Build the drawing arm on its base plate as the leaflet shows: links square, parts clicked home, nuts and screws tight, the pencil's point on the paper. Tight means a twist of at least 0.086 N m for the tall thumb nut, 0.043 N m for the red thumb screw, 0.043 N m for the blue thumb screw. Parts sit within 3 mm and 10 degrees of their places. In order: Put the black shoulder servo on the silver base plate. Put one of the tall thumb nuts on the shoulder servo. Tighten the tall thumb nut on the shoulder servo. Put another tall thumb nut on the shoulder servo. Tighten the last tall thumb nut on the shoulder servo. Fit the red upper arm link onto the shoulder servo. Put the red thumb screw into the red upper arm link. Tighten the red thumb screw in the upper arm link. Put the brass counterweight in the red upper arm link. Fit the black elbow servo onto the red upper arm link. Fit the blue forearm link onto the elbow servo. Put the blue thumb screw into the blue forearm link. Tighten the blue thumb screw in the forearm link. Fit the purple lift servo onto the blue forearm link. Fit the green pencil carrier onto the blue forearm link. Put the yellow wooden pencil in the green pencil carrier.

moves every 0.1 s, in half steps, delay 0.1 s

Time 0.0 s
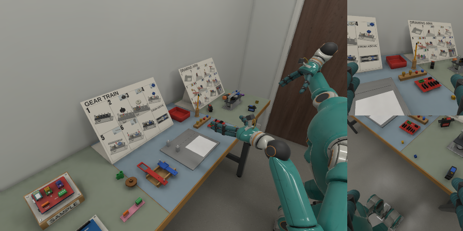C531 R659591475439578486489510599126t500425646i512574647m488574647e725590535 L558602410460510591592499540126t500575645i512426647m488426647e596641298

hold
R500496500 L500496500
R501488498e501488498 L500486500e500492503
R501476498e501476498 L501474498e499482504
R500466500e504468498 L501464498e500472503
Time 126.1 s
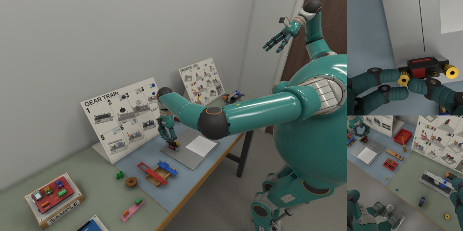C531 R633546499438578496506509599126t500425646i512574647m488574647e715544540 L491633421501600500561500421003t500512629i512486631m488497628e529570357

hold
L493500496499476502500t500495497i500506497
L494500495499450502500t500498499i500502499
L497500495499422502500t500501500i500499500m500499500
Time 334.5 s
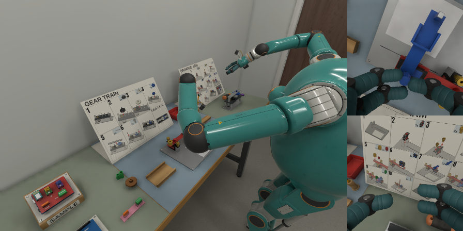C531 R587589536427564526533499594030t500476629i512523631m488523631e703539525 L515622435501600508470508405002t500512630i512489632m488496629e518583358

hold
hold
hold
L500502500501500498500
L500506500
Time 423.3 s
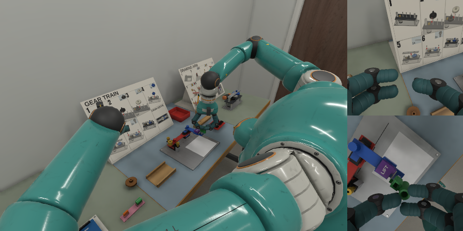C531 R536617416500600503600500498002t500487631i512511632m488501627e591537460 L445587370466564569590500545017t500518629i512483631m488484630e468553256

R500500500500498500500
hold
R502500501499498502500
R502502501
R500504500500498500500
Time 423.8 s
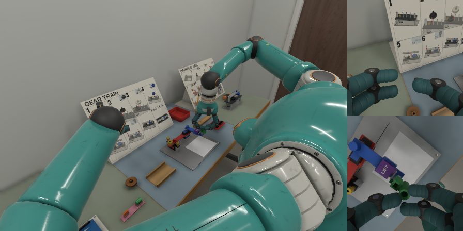C531 R536617416500600502600500499002t500487631i512511632m488501627e592537460 L445587370466564569590500545017t500518629i512483631m488484630e468553255

R500504500
R500504500
R500504500
R500506500
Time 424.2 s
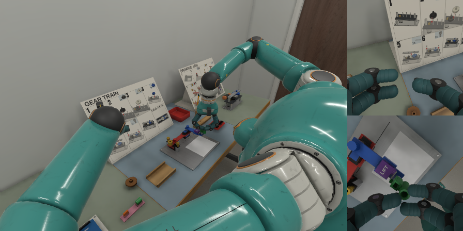C531 R536618416500600502600500500002t500487631i512511632m488501627e591537460 L445587370466564569589500545017t500518629i512483631m488484630e468553255

R500506500
R500500500
hold
hold
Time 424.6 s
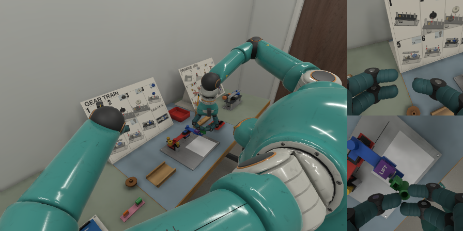C531 R536618416500600503600500500002t500487630i512511632m488501627e591537460 L445588370466564569589500545017t500518629i512483631m488484630e468553256

hold
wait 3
R499502502498502499500
R497504503497502497500
R499508502
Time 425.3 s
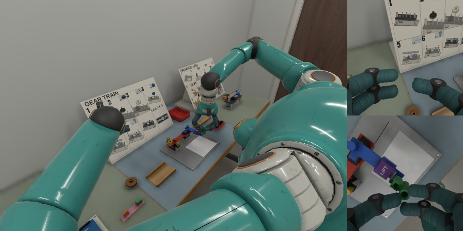C531 R536618416501600501600499499002t500487630i512512632m488501627e591538460 L445587370466564569589500545017t500518629i512483631m488484630e468553255

R499510502498500499500
R500510503
R499510502
R500508500
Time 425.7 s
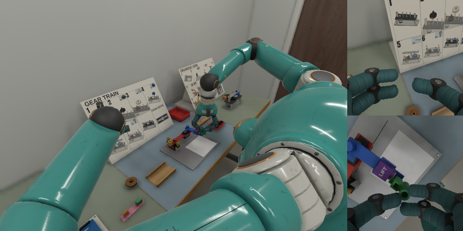C531 R536620416501600501600499499002t500487630i512512632m488501627e591539460 L445588370466564569589500545017t500518629i512483631m488484630e468553256

R500508500
R499508502
hold
hold
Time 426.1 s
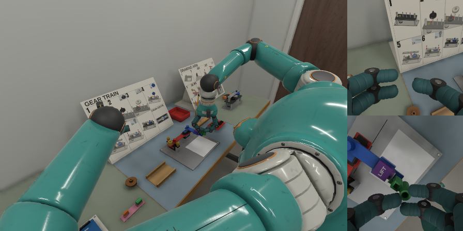C531 R536620416501600501600499499002t500487630i512512632m488501627e591539460 L445587370466564569589500545017t500518629i512483631m488484630e468553255

hold
R500506503500498500500t500508496i500486492m500499499
Rt500513492i500482489m500495497
R500506503498498499500t500515491i500481488m500494496
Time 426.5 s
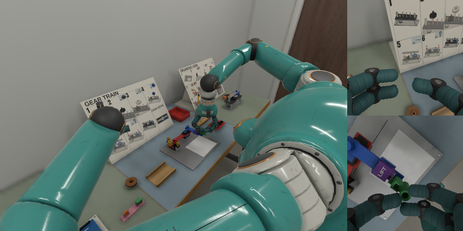C531 R536620416501600501600499500002t500487630i512512631m488500627e591539460 L445588370466564569589500545017t500518629i512483631m488484630e468553256

Ri500480488
Rt500515491
Ri500480487
R499506502500500500500
R499508502
R500512503
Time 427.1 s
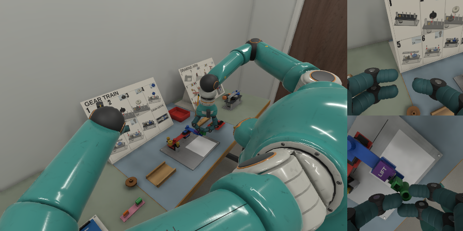C531 R536620416501600501600499501000t500488630i512513632m488497626e591539460 L445587370466564569590500545017t500518629i512483631m488484630e468553256

R499516504
R499518504
R500522503
R500522503t500515490i500481491
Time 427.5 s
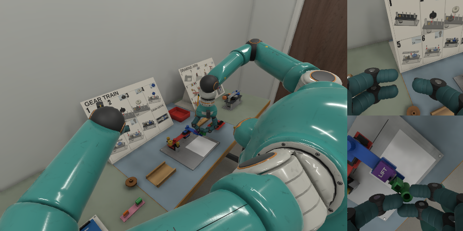C531 R536621416501600501600499501000t500489628i512513631m488497625e591540460 L445587370466564569589500545017t500518629i512483631m488484630e468553256

hold
R500520503
hold
hold
R503514503t500512494i500480491m500498499
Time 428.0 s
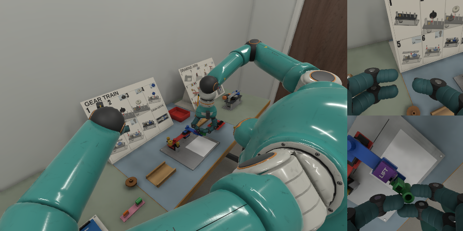C531 R535622416501600501600499501000t500490626i512515632m488497625e590540460 L445588370466564569589500545017t500518629i512483631m488484630e468553256

R503510503t500510495i500482492m500499500
R503508503t500509496i500483493m500500501
R503506503t500508497i500484493m500501501
R503506503i500485494
Rt500507497m500501501
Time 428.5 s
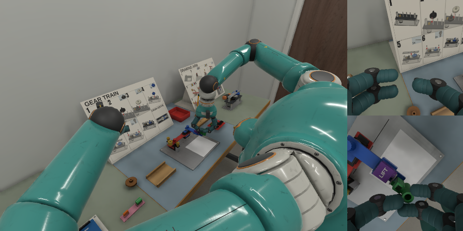C531 R536621416501600501600499501000t500489627i512514632m488498626e590540460 L445587370466564569589500545017t500518629i512483631m488484630e468553255

Ri500486494m500501501
hold
R500500500500500500500i500487494m500501501
hold
hold
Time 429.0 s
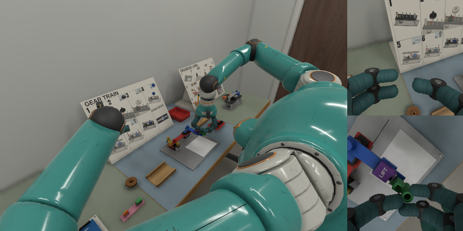C531 R536621416501600501600499501000t500489628i512513633m488499627e590540460 L445587370466564569589500545017t500518629i512483631m488484630e468553255

hold
R500500500
hold
hold
hold
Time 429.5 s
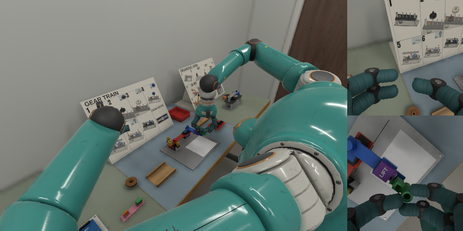C531 R535621416501600501600499501000t500489629i512513633m488499627e590540460 L445587370466564569589500545017t500518629i512483631m488484630e468553255

Ri500488494
Rt500504498i500494497
Rt500499500i500500501
Rt500498500i500502500m500502500
Rt500497500i500503500m500503500
Rt500496500i500505500m500505500
Rt500491501i500508499m500515502
